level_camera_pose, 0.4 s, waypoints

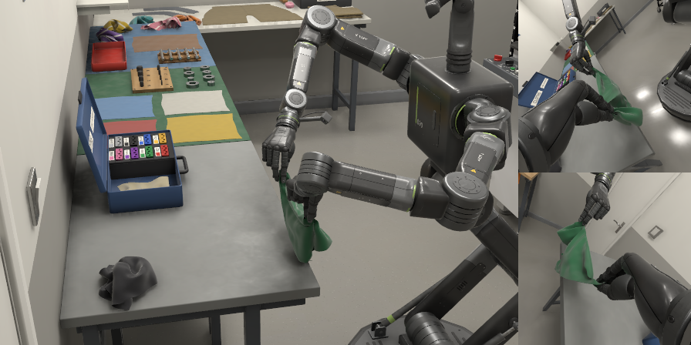R 51 818 1650, -11 93 -34, -30 -36 -88, 0, tips 16 43 124, 24 52 126, 5 44 124, -10 43 56, -22 42 51. L 112 795 1410, -2 99 17, 10 17 -98, 0, tips 15 -37 127, 25 -49 125, 9 -52 128, -10 -43 56, -22 -42 51. Base. Camera 1808, 0 44 90, 100 1 0
R513705662489593466470464412000t500500500i500500500m500500500r500500500l500500500 L528699602498599517510517402000t500500500i500500500m500500500r500500500l500500500 B500500500

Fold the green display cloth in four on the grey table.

R503709661487591461471459414000t501520491i496486494m500494496 L518703601497599517514517402000t502470490i496511496m495515492
